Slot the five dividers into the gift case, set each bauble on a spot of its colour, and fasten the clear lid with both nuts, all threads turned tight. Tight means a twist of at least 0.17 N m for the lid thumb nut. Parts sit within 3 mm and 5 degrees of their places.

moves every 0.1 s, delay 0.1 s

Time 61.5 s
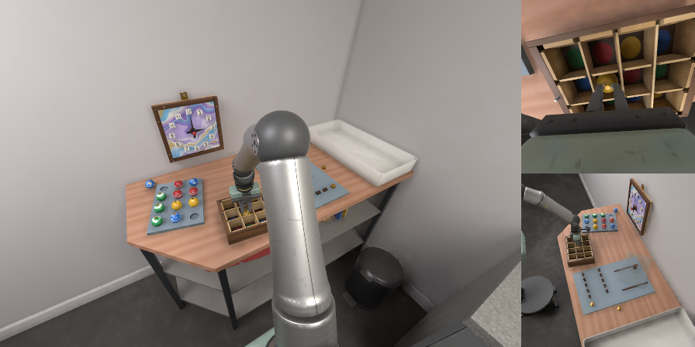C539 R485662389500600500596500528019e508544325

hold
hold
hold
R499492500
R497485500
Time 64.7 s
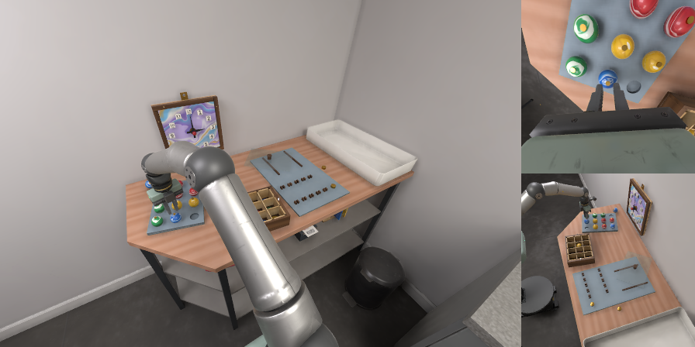C539 R411659386500600500574500567019e474565331

R500512500
R499509501
R499505501
R500502500
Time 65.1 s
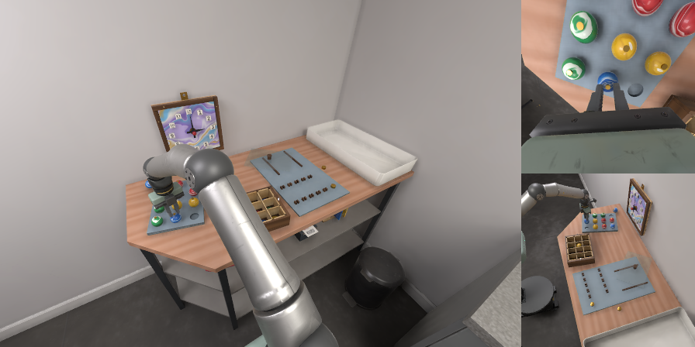C539 R411664386500600500574500567019e473567332

hold
R500500500500500500489
hold
hold
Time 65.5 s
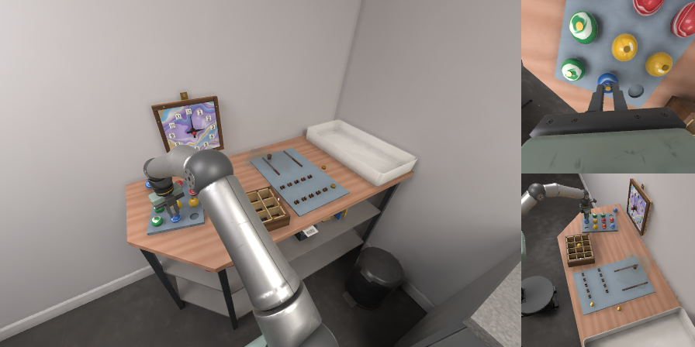C539 R411664386500600500574500567008e473567332

hold
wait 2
R500489500
R502478500
R507468500500501501500
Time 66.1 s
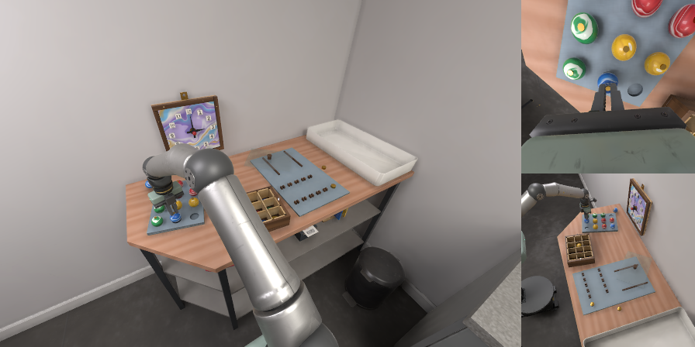C539 R411659386500600500574500567008e474565331

R515464499500502500500
R527467499500504500500
R537475499500506500500
R546484500500508500500
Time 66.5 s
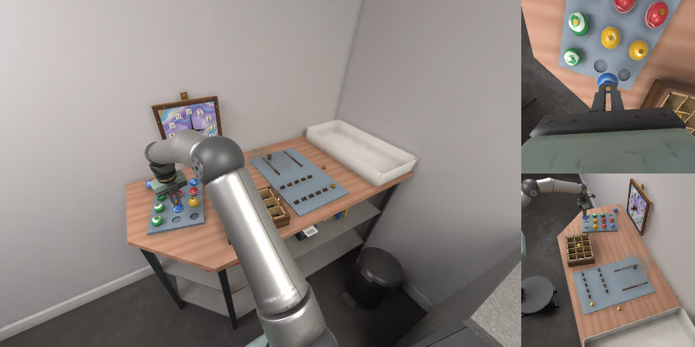C539 R425645386500600500579500562008e483554326

R550492498500509500500
R552497498500509500500
R552499499499509500500
R552500499499508500500
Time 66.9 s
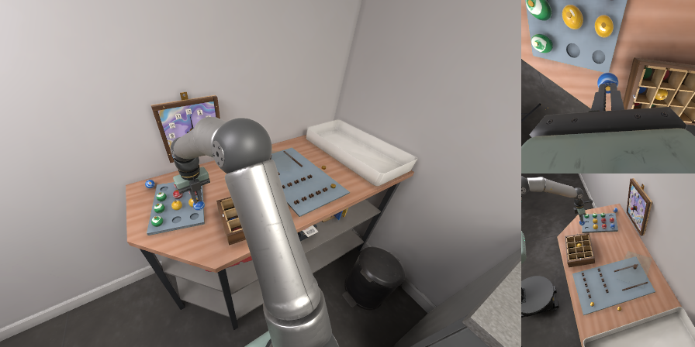C539 R448644385499600500586501550008e495544321

R552502498500508499500
R549504498500508499500
R544506499500508500500
R532509500500506500500
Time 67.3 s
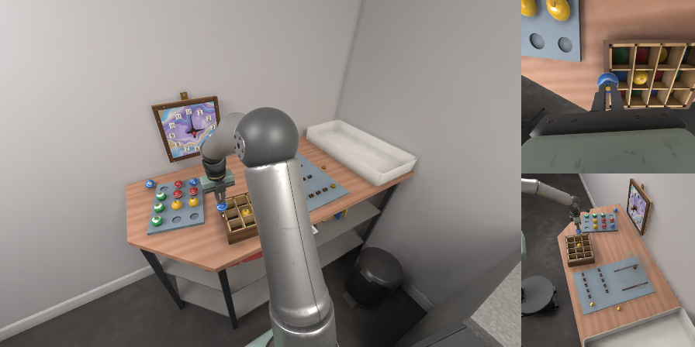C539 R468646384499600500592500540008e504539316

R519510500
R507507500
hold
hold
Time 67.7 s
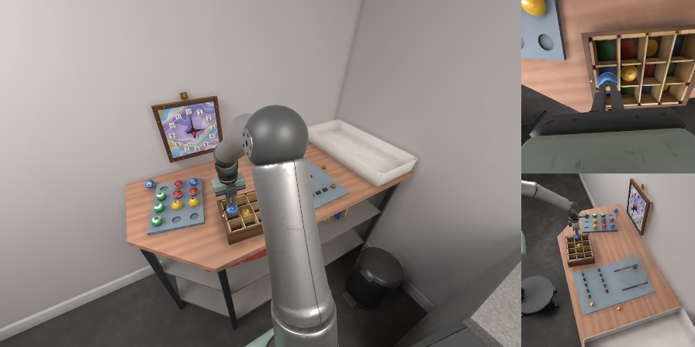C539 R472648384500600500592500539008e505539317

hold
R500508500
R500517500
R500525500
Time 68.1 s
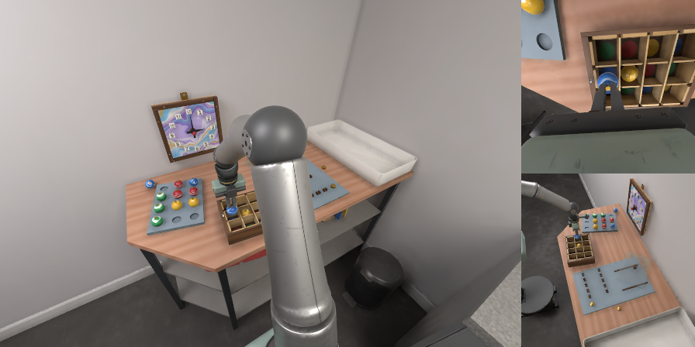C539 R472652384500600500592500539008e505540318

R500527500
R500523500500501500500
R500516500
R500508500500500500500
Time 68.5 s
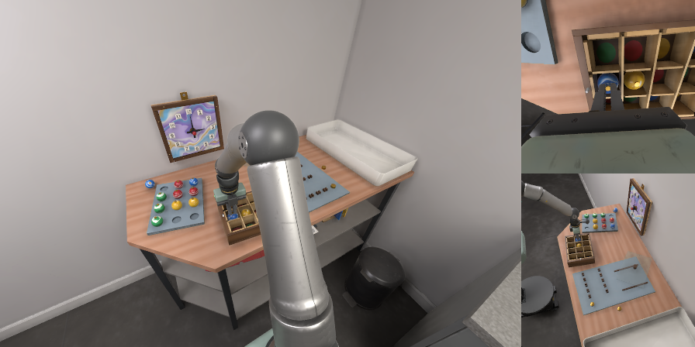C539 R472662384500600500593500538008e503544323

R501502500500500500511
hold
hold
hold
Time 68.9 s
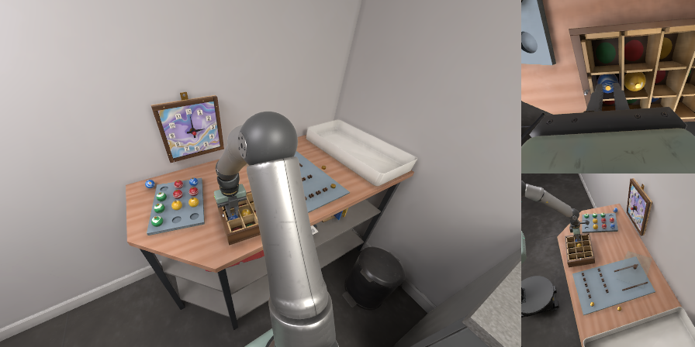C539 R472662384500600500593500538019e503544323

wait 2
R499492500
R496485500500499500500
R486483499500497500500
R475486499500496500500
